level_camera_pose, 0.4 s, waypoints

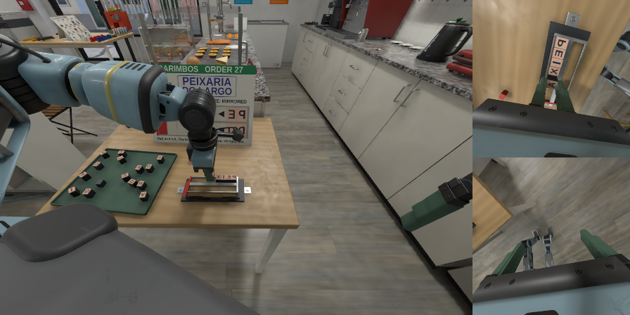R 308 225 70, 0 100 0, 91 0 -41, 110. L -79 373 300, 0 100 0, -1 0 -100, 19. Base. Camera 440, 0 71 70, 100 0 0
R577556267500600500591500459110 L480593325500600500499500400019 B500500500

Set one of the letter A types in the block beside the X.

R577556268 L481595325500600500499500400013
